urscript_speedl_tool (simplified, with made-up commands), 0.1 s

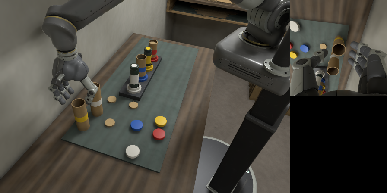R -224 541 585, 0 100 0, -96 0 27, 67, tips 0 -46 175, 30 44 178, 0 44 178, -30 44 178. Base. Camera 720, 3 67 74, 100 -5 0

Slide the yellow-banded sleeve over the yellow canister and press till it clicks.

speedl(in_tool([0.002, -0.009, 0.163, 0.00, 0.00, 0.00]), a=5)
rq_move(151)
set_thumb([0.000, 0.044, 0.000])
set_index([0.000, -0.042, 0.006])
set_middle([0.000, -0.038, 0.002])
set_ring([0.000, -0.044, 0.006])
set_base([0.000, 0.000, 0.00])
